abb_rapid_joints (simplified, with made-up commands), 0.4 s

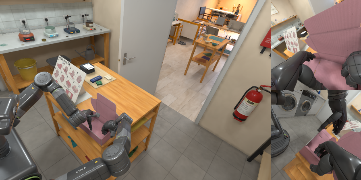R joints 115 24 -124 75 -26 61 98, 518 -69 915, 0 0 -100, -29 96 0, 34, tips 15 22 125, 22 72 125, 4 71 125, -13 72 122, -27 74 109. L joints 121 14 -108 111 75 -101 148, 477 61 974, 24 -3 -97, -60 -79 -12, 96, tips 15 12 123, 21 -105 124, 4 -106 125, -13 -107 122, -28 -104 102. Torso joints 231. Base. Camera 98 -566 1807, 63 49 -60, 67 -73 11
T_ROB_R: MoveAbsJ [115.5,23.9,-124.2,74.8,-25.6,60.6,97.6], v10, fine, tool0;
T_ROB_R: g_MoveTo 33.8;
T_ROB_R: Set_thumb [15.3,22.5,124.9];
T_ROB_R: Set_index [21.5,71.7,125.4];
T_ROB_R: Set_middle [4.4,70.9,125.4];
T_ROB_R: Set_ring [-12.5,71.8,121.8];
T_ROB_R: Set_little [-27.0,74.0,109.4];
T_ROB_L: MoveAbsJ [121.0,13.9,-108.4,110.7,75.1,-101.2,148.1], v10, fine, tool0;
T_ROB_L: g_MoveTo 96.0;
T_ROB_L: Set_thumb [14.8,12.3,122.9];
T_ROB_L: Set_index [20.8,-105.3,123.9];
T_ROB_L: Set_middle [4.1,-106.1,125.3];
T_ROB_L: Set_ring [-12.8,-106.8,121.5];
T_ROB_L: Set_little [-28.1,-104.4,102.2];
Set_torso [231.2];
Set_base [0.0,0.0,0.0];

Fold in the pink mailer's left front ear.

T_ROB_R: MoveAbsJ [118.8,24.0,-123.1,74.0,-24.8,64.2,99.6], v100, fine, tool0;
T_ROB_R: g_MoveTo 33.7;
T_ROB_R: Set_thumb [15.0,23.3,124.8];
T_ROB_R: Set_index [21.5,71.8,125.4];
T_ROB_R: Set_middle [4.4,71.0,125.4];
T_ROB_R: Set_ring [-12.5,71.4,121.8];
T_ROB_R: Set_little [-27.0,74.2,109.4];
T_ROB_L: MoveAbsJ [121.4,16.7,-108.6,113.5,74.8,-101.4,148.0], v50, fine, tool0;
T_ROB_L: Set_thumb [15.0,12.1,122.9];
T_ROB_L: Set_middle [4.2,-106.4,125.1];
T_ROB_L: Set_ring [-12.8,-107.0,121.5];
Set_base [-0.1,0.0,0.0];
